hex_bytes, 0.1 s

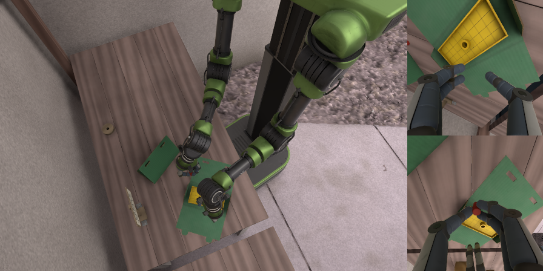R -101 1258 379, 6 99 -9, 88 -1 47, 5, tips 0 -12 145, 12 11 146, -12 10 147. L -35 1273 225, -27 95 17, 52 29 -81, 36, tips 0 27 145, 12 -26 147, -12 -26 146. Base. Camera 2194, -3 91 41, 100 3 0

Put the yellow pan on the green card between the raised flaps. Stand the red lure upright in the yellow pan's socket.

7A78087E6801820800FFF8008008008008008008008008007A98647EA8CB809880B54800800800800800800800800800800800800
